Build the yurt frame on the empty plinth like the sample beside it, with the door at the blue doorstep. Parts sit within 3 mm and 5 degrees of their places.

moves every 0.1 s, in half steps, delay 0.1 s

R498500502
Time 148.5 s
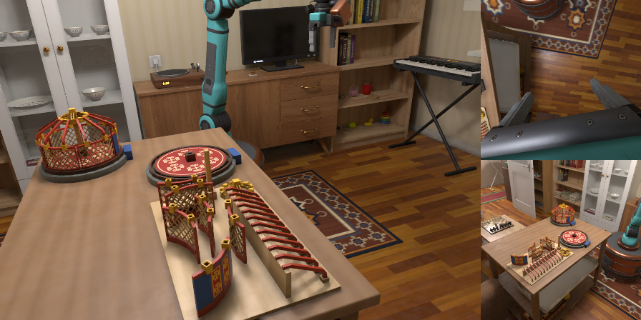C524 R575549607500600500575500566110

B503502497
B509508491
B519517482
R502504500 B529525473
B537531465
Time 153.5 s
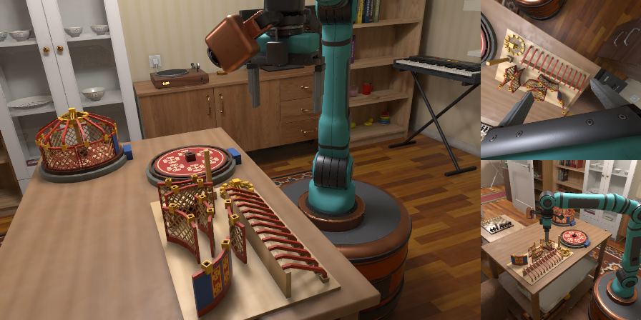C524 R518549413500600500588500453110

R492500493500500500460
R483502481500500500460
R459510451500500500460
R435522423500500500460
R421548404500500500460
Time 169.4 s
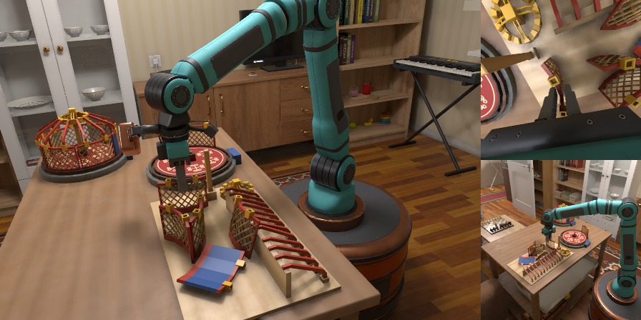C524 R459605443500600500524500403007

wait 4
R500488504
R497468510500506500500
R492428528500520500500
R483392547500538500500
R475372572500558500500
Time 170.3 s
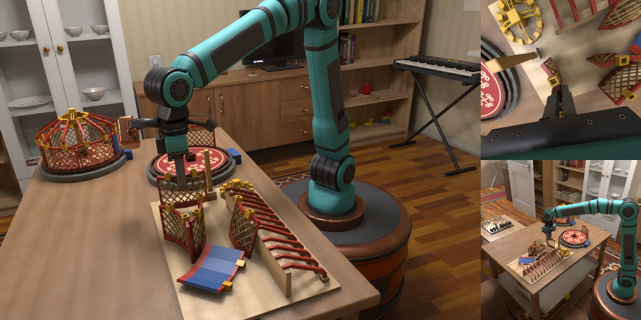C524 R458596445500600500517500401007

R469376592500572500500
R464406608500586500500
R461440620500594500500
R459472623502600500500
R459490625502602500500
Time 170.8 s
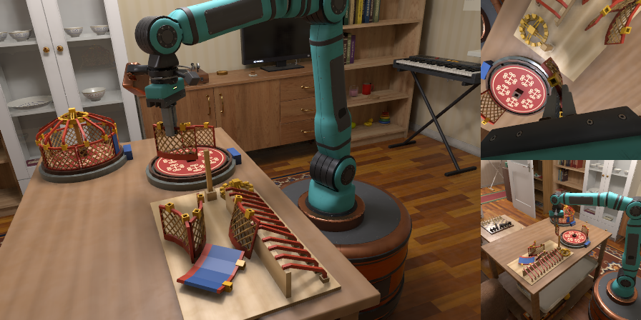C524 R451574467500600499456499410007

R459500625502602498500
R457504627502602498500
R457504627502602500500
R457504627502602500500
R459504627502602500500
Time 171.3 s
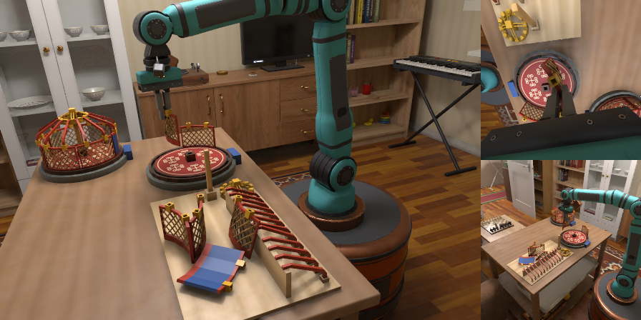C524 R442573495500600500405500469007

R459506625500602498500
R459504623500600500500
R459504619502596500500
R467504600502578500500
R475504574502558498500
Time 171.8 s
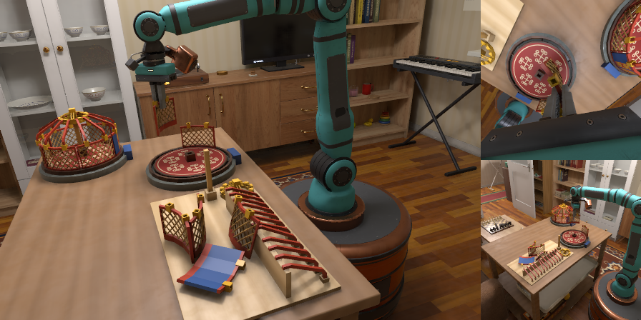C524 R433573522500600500411500545007

R485506543500532500500
R493510520500514500500
R498508506500504500500
R500506502
hold
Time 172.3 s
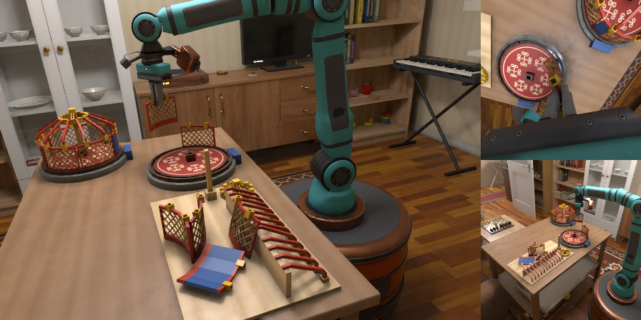C524 R430575529500600500422500562007

hold
hold
R498520502
R498540502
R498564502
R498574502498500500500
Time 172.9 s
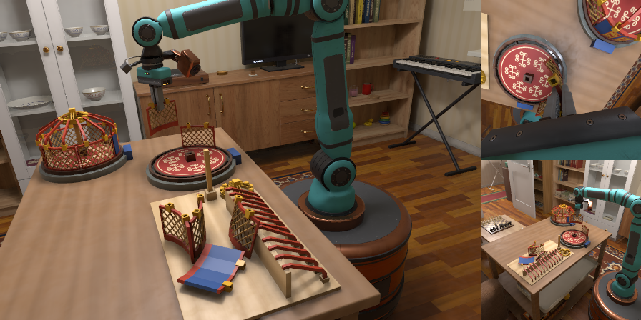C524 R430581529500600500421500562007

R498576502
R500570504
R500556504
R500544504
R500532502
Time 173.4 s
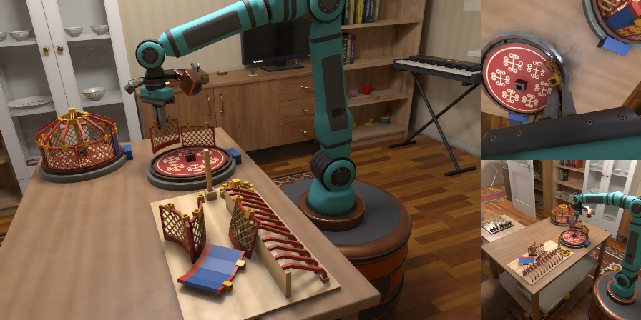C524 R430595529500600500421500562007

R498524502
R500520502
R500520502
R500520502
R498518502
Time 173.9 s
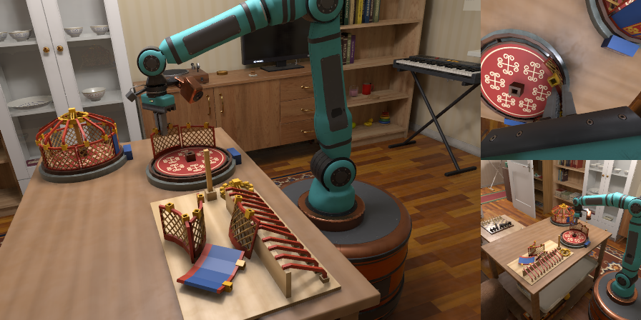C524 R430600528500600500421500562007

R498512504
hold
hold
R500502502
hold
R500502502500500500519
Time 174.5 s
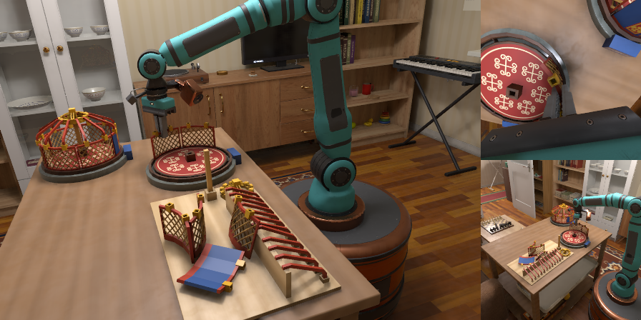C524 R430601529500600500421500562007

hold
hold
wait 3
R500486502
R500468502
R500430502
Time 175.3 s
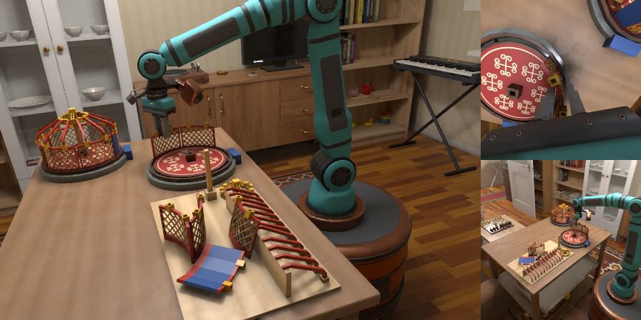C524 R430600528500600500421500562026

R502402496500498500500
R512404473500494500500
R526430444500488500500
R543464409500480500500
R556486384500474500500
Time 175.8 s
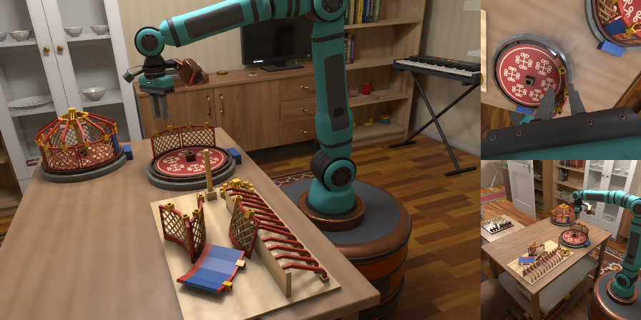C524 R433582522500600500419500558026

R566498366498470500500
R568502360498470500500
R568502358498468498500
R568502358498468498500
R568502358498468500500
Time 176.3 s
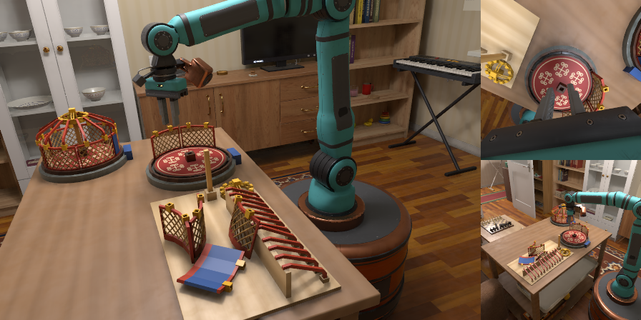C524 R448581491500600501407500538026

R568502358498470500500
R568500358498470500500
R566502358498470498500
R568502358498470498500
R568502358498468498500
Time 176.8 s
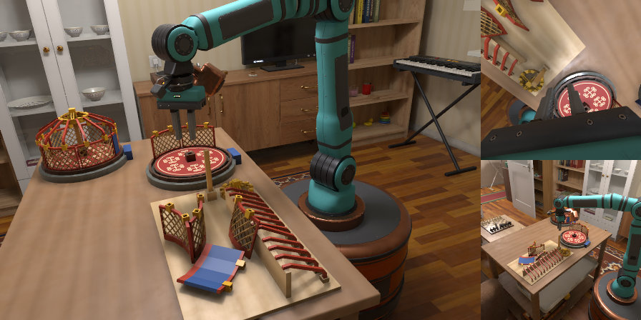C524 R463581459500600501401499515026

R568502358498468500500
R568502356498468500500
R568502356498470500500
R568502358498470498500
R563502368498472498500
